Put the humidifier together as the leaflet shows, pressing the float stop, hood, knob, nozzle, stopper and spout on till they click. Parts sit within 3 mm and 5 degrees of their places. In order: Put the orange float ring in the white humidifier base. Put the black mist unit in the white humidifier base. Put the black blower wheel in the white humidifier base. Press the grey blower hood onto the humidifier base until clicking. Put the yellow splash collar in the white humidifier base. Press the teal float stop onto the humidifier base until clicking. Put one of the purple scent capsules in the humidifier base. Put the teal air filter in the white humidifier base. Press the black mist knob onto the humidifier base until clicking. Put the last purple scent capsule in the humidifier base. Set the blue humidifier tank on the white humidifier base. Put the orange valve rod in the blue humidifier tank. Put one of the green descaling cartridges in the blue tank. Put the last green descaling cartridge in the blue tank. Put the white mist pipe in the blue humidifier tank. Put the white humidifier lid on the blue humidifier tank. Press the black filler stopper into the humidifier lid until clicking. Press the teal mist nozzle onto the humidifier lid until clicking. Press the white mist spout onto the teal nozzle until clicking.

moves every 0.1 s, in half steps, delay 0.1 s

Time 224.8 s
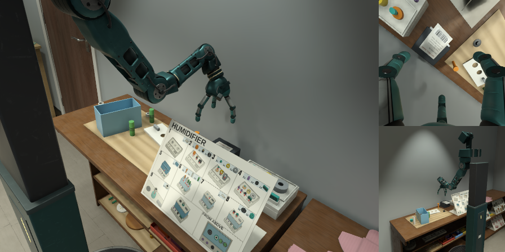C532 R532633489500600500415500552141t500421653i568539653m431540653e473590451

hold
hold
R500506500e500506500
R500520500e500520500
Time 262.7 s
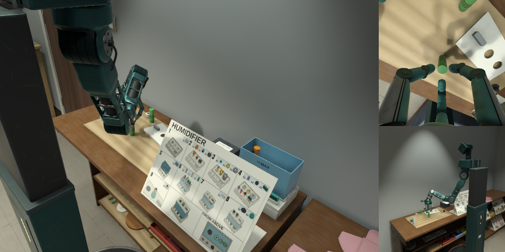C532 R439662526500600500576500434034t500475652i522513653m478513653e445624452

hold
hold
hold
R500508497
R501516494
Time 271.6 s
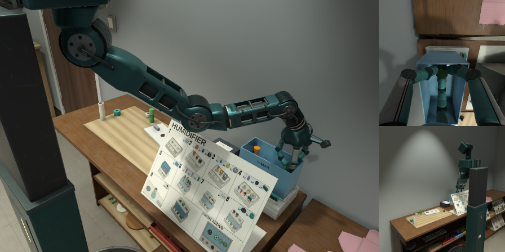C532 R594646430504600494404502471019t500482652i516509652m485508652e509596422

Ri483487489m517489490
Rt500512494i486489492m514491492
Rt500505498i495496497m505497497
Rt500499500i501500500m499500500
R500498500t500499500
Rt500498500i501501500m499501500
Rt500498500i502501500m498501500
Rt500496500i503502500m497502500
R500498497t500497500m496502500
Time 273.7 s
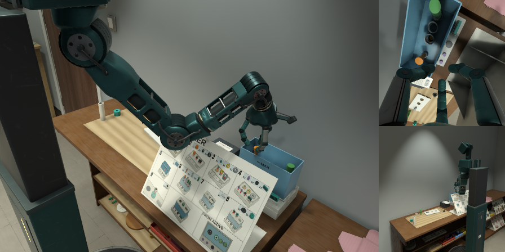C532 R558632440501600503425502434033t500475652i521512652m479512653e490616422

R406512561500474500500
R410514566500476500500
R413514571498478501500
R416514571498480501500
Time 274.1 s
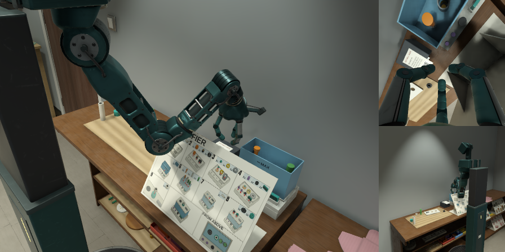C532 R538635453501600502439503421033t500475652i521512653m478512653e477622426

R416514571500482500500
R417514573500482500500
R418514574500480500500
R421514575498480501500
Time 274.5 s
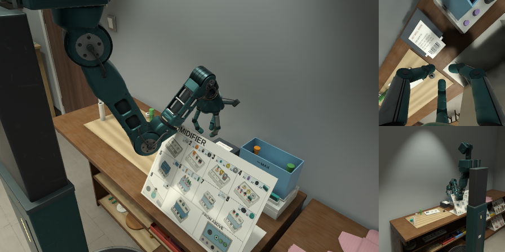C532 R520638469502600501451502413033t500475652i522512653m478512653e467626431

R423512576498482501500
R426512581500482500500
R432512584500480500500
R437510588498480501500
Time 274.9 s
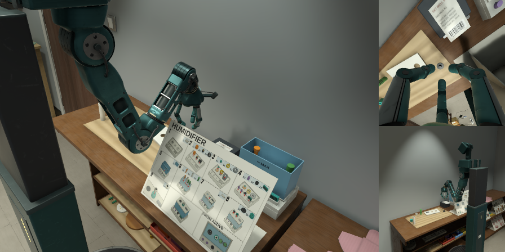C532 R504641486502600500464501407033t500475652i522512653m478512653e460627436

R441508593498480501500
R443508596501480502500
R445506595501480502500
R443506593501482502500
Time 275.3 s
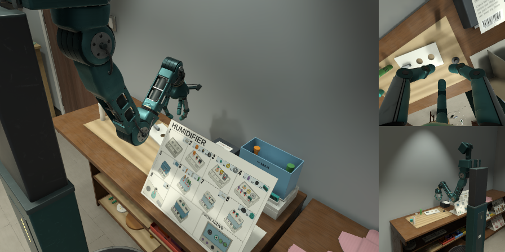C532 R491643506501600499478499402033t500475652i522512653m478512653e458624446

R443506593501482502500
R445506595502480503500
R445508595502480503500
R446510593501480502500
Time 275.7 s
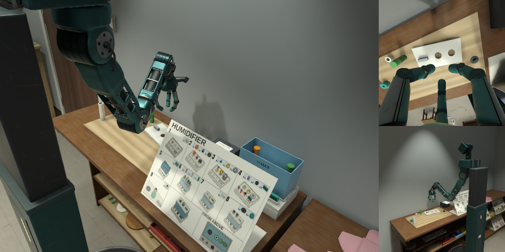C532 R479644526500600499492499400033t500475652i522512653m478512653e456619458

R443514593501480502500
R443518593501480502500
R445524592503482500500
R453540580504484499500
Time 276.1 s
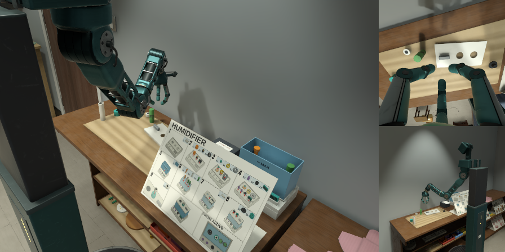C532 R466648546500600498507498400033t500475652i522512653m478512653e453611471

R464556564504486499500
R478558540503492500500
R491550517503496500500
R501534504
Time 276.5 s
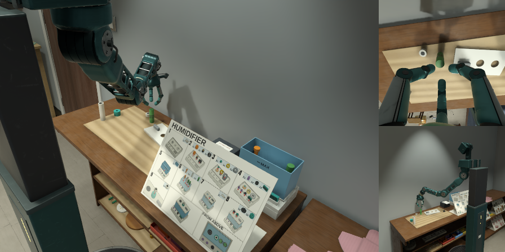C532 R459659558500600499516499401033t500475652i522512653m478512653e450606476

R502516499
hold
R502502499
hold
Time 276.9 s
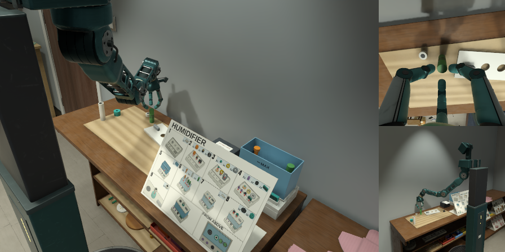C532 R459662558500600500516500401033t500475652i522512653m478512653e450606476

hold
hold
R502506499t500499500i501500500m499500500
R502514499
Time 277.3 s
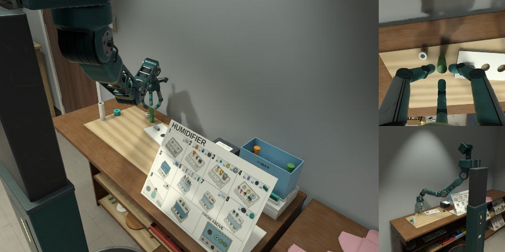C532 R459662558500600500516500401033t500475652i522512653m478512653e451607476

R502520499
R502518499
R500514500
R501510502
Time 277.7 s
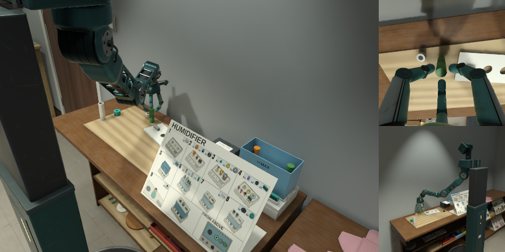C532 R459666558500600500516500401035t500474652i522513653m478513653e451607475

hold
R500502500
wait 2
Rt500502500i497498500m503498500
Rt500505500i495497500m505497500
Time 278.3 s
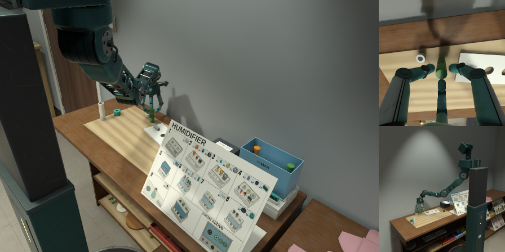C532 R459667558500600500516500401032t500475652i521512653m479512653e451607476

hold
Rt500505500i495497500m505497500
Rt500505500i495497500m505497500
Rt500505500i495497500m505497500
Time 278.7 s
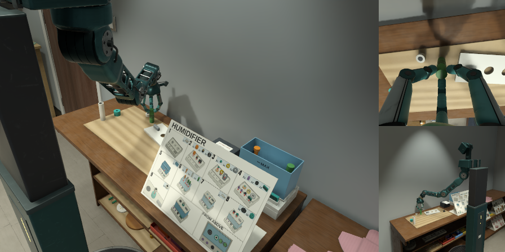C532 R459667558500600500516500401022t500480653i517510653m483510653e451607475

Rt500503498i495497497m505497497
Rt500509495i488493492m512493492
Rt500514492i481489488m519489488
Rt500515493
Rt500514493
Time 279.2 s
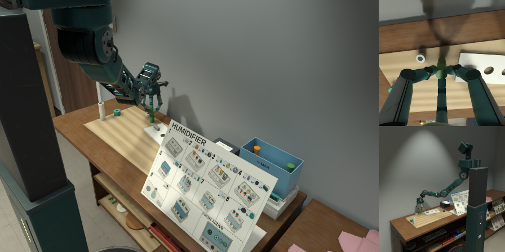C532 R459667558500600500516500401019t500481652i515509652m485509652e451607475

hold
hold
R502478499
R504456492500502500500
R515440473500506500500
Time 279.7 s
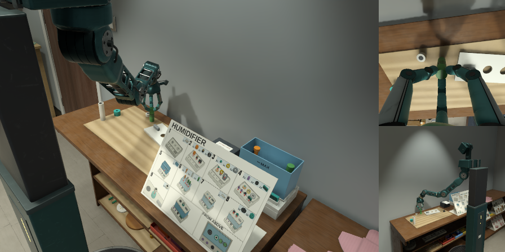C532 R460663557500600500515500401019t500482652i515509652m485509652e451607475

R527436453499510498500
R540442431500514500500
R547454414498518501500
R554468407498520501500
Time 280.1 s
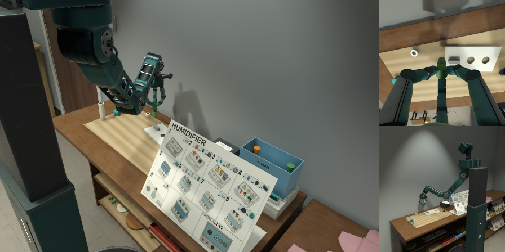C532 R467650544500600501506501400019t500482652i515509652m485509652e453615465

R555474405497520500500
R555478405497520500500
R557480407497518500500
R555482405497518500500
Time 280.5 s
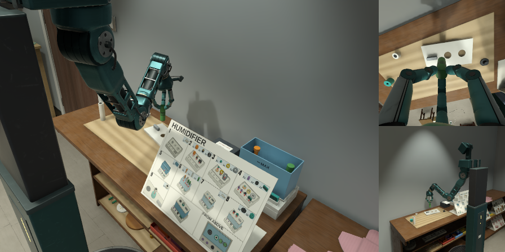C532 R481645521500600501490501401019t500482652i515509652m485509652e456621453

R555482405497518500500
R555482405500518500500
R557482407500516500500
R557482407497516500500
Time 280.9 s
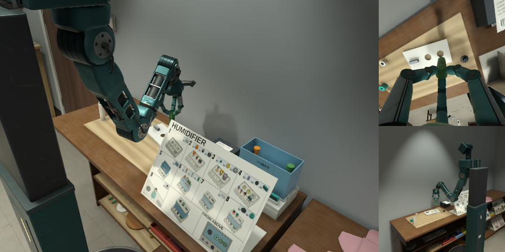C532 R492640501501600502477502403019t500482652i515509652m485509652e458625443

R557482407497518500500
R558482409497518500500
R562480411500516500500
R566478415498516501500
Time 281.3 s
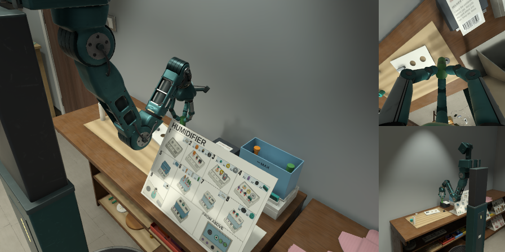C532 R503637484501600502466502406019t500482652i515509652m485509652e462626436

R571478419497516500500
R576478422497516500500
R576478425498516501500
R577476427500516500500
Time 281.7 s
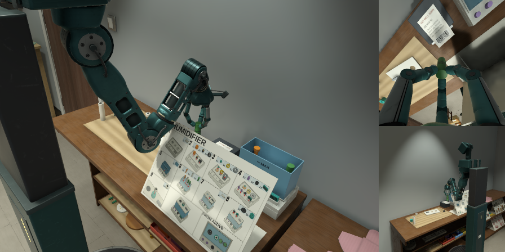C532 R519632467500600501455501411019t500482652i515509652m485509652e472624431

R578474428499514498500
R578474428499514498500
R581474431500516500500
R585474436500516500500
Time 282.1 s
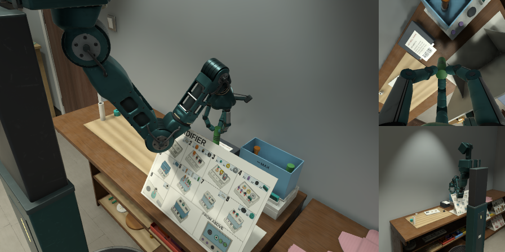C532 R536627452500600501445501416019t500482652i515509652m485509652e484619426

R588472444499516498500
R596472457499516498500
R602476471497518500500
R608484481497520500500
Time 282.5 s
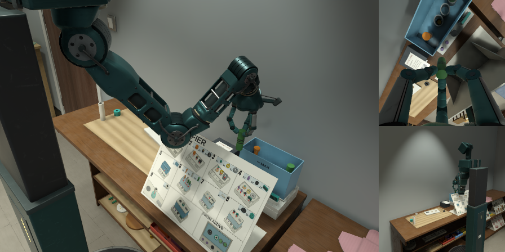C532 R559621441499600500434500425019t500482652i515509652m485509652e498609423

R609494486499520498500
R606514486499518498500
R600536482500516497500
R581560480500514497500
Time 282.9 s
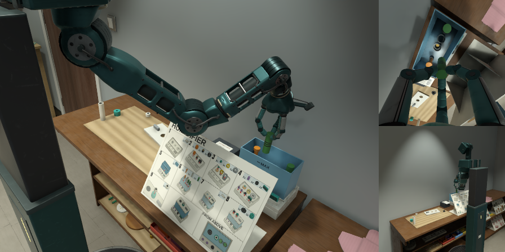C532 R579624438499600500426499433019t500482652i515509652m485509652e509597421

R556572481499510496500
R531568488499506496500
R512554496
R501534502
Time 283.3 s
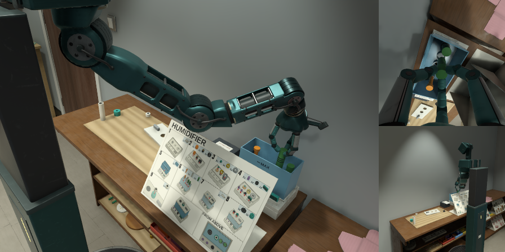C532 R588637435499600500422499437019t500482652i515509652m485509652e510595420

R498514501
R500504503
hold
hold
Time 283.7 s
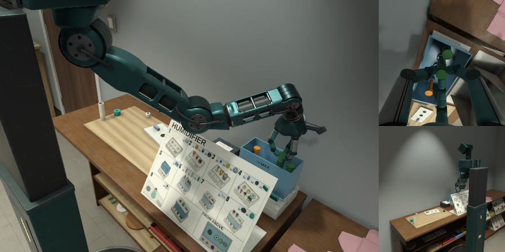C532 R588639435500600500422500437019t500482652i515509652m485509652e509596420

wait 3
R500502500
R500506500
R498510501
R498512501
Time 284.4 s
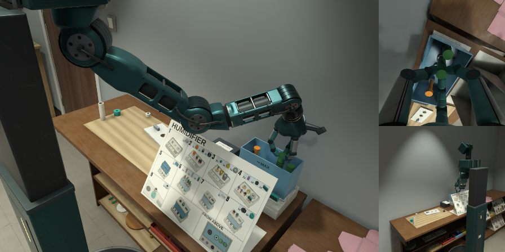C532 R587640435500600500422500437019t500482652i515509652m485509652e509597420

R501510502
R501510502
R500510500
R499512498
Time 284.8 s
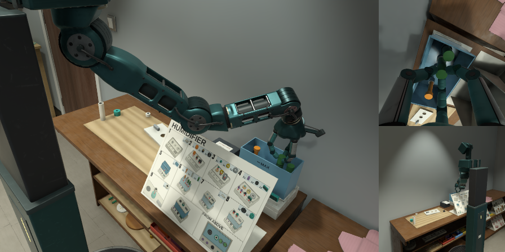C532 R587643436500600500422500437019t500482652i515509652m485509652e509597420

R500510500
R500510500
R500510500
R500512500
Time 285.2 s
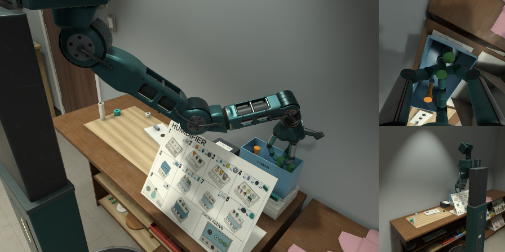C532 R588645436500600500422500437019t500482652i515509652m485509652e508597420

R500508500
R500504500
hold
hold
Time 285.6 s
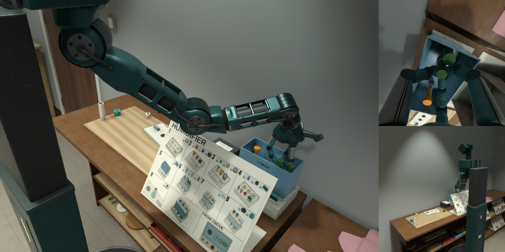C532 R588647435500600500422500437020t500481652i516509652m485509652e508598420

hold
R500498500t500507497i491494495m509494495
Rt500501500i499500500m501500500
Rt500499500i501500500m499500500
R500498500t500499500i501501500m499501500
Rt500499499
R500498500
R500496500
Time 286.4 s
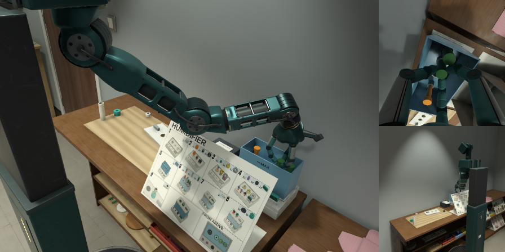C532 R588647435500600500422500437024t500479652i517510653m483510652e508598420

R498492501
R496476501
R488458501500498500500
R467442500501492502500i502501500m498501500
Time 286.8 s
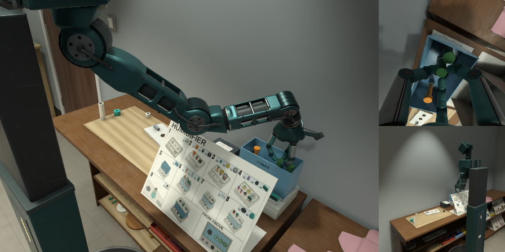C532 R587643436501600500423500437024t500479651i517510652m483510652e508598420

R441440503501486502500t500499501
R414452507500480500500
R394466514500476503500
R389482521500476503500
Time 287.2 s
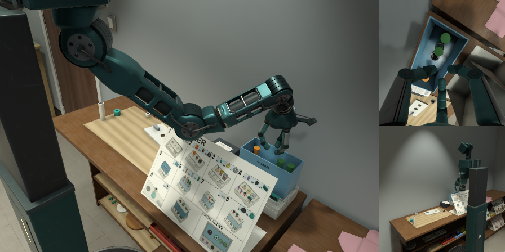C532 R573631437501600500430501428027t500478652i519511652m481511652e501607420

R390492528500478503500
R394504540500480503500
R400510551500480503500
R403512558500478503500
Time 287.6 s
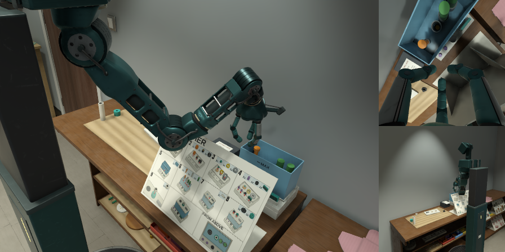C532 R548630445501600500444501417027t500478652i519511652m481511652e488617423

R405510564500476503500
R408510567500474503500
R410510571500472503500
R412510569501472502500
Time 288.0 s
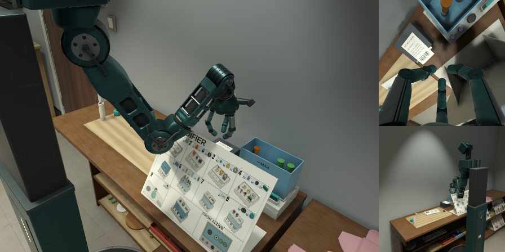C532 R530632457501600500458500409027t500478652i519511652m481511652e477622428

R411510568501474502500
R411510568501474502500
R411510568501474502500
R412510566501476502500
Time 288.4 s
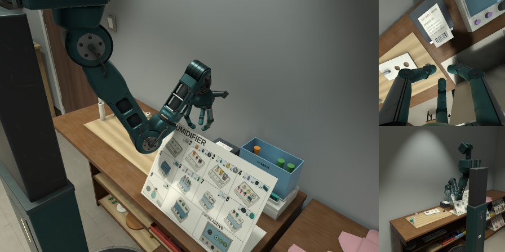C532 R511634472501600500477500403027t500478652i519511652m481511652e467626433

R412510566500476503500
R414508568501476502500
R412508566501476502500
R411508568501476502500
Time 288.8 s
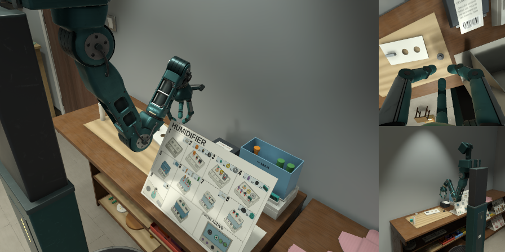C532 R492636486501600500495500400027t500478652i519511652m481511652e459627437

R411508568501476502500
R412506566501476502500
R414506568501476502500
R414506568501478502500
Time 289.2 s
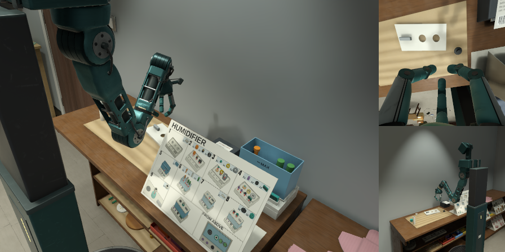C532 R473638501500600500513500401027t500478652i519511652m481511652e453626443

R411506568501478502500
R411506568501480502500
R412506566501480502500
R414506568503482500500
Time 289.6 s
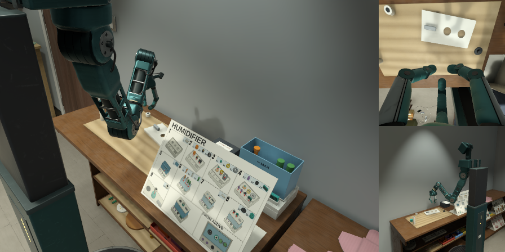C532 R454639516500600499529499404027t500478652i519511652m481511652e447624451

R414506568503482500500
R412506569501482502500
R414506568501484502500
R414506568501486502500
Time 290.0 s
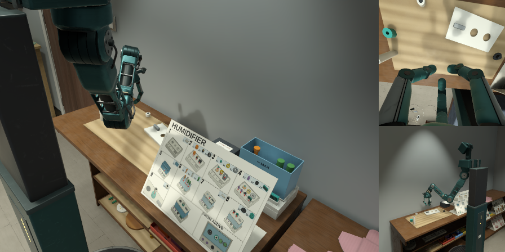C532 R435641530500600499541499409027t500478652i519511652m481511652e440619461

R411506568501488502500
R412506566503490500500
R414508568503492500500
R412514569501494502500
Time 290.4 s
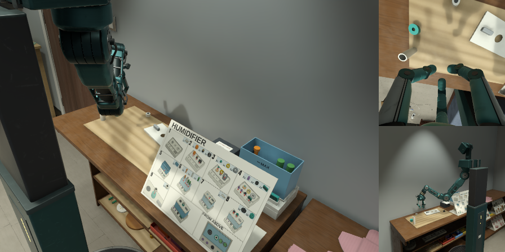C532 R416642545500600499549499413027t500478652i519511652m481511652e431610472

R415524567
R422538556503502500500
R437550542503504500500
R463552524503504500500
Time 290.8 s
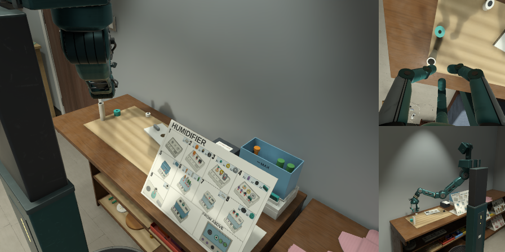C532 R398649557500600499550499413027t500478652i519511652m481511652e422599480

R490544510
R502528503
hold
R503504500
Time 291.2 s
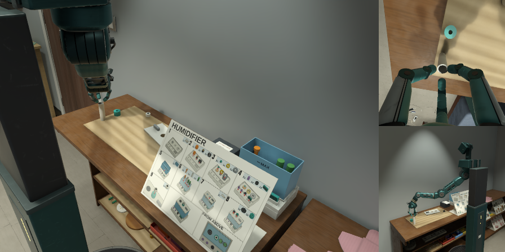C532 R394657560500600500549500413027t500478652i519511652m481511652e421598481

hold
hold
hold
R500508497t500497500i503501500m497502500
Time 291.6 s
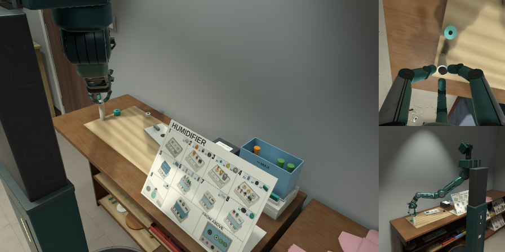C532 R395657560500600500549500413027t500478652i519511652m481511652e421599481

R501516494t500495500i504502500m496502500
R499520496
R499520498
R500516500
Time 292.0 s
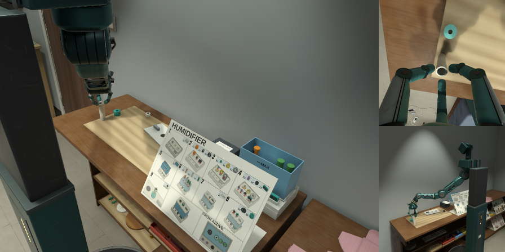C532 R395660559500600500549500413036t500473652i522513652m478513652e421599480

R501510502
R501506502
R500502500
hold
